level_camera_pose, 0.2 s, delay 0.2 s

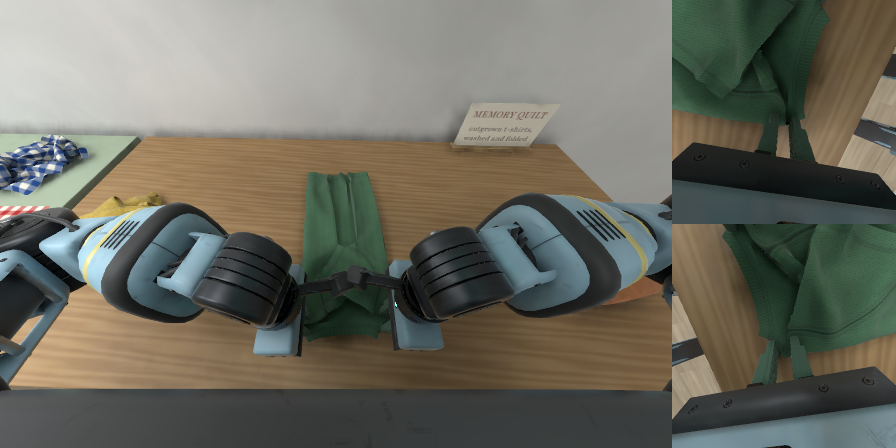R 90 408 111, -13 99 6, 1 -6 100, 18. L -57 409 103, 14 99 5, 0 5 -100, 15. Base. Head 0 52. Camera 1225, 0 79 62, 100 0 0
R522602278487599506501494600018 L486602276514599505500505400015 B500500500 E500500

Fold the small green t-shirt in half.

R522603279487599506502495600008 L486603277514599505499505400007 E501500
